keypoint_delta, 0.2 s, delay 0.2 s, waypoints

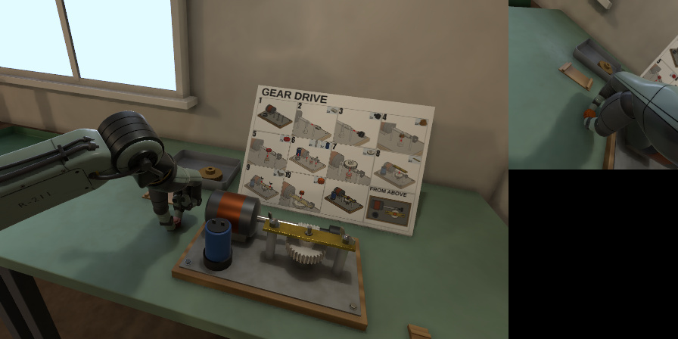R -147 390 479, 0 100 0, 26 0 97, 7, tips 19 36 148, 21 73 150, 8 52 86, -13 48 76. Camera 410, 3 47 88, 100 -7 0

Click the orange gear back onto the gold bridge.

R499440500504500506501500492t503525492i504476491m500500495r500501496
